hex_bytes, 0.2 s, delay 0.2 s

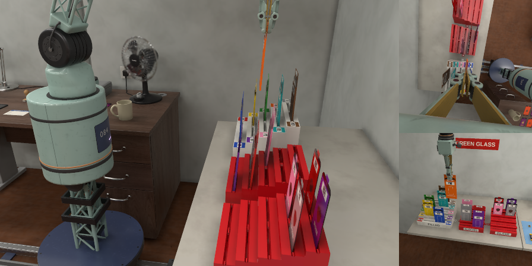R 192 97 978, -3 100 -1, -99 -2 17, 1. Base. Camera 535, 0 40 91, 100 0 0

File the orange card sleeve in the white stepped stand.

5D674D76D822802801FFF800800800
